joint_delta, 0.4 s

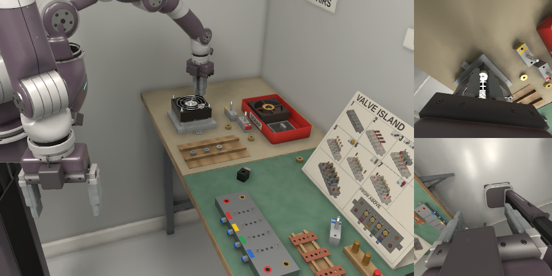R joints 45 9 10 144 1 16 41, 218 -343 300, 0 0 -100, -100 -6 0, 94. L joints 41 64 34 37 0 45 -166, 446 525 99, 0 0 -100, 82 -57 0, 18. Torso joints 915. Base. Camera 452 -876 799, 2 84 -55, 100 0 2

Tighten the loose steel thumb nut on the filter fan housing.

L499498502501499496499515 B500500500
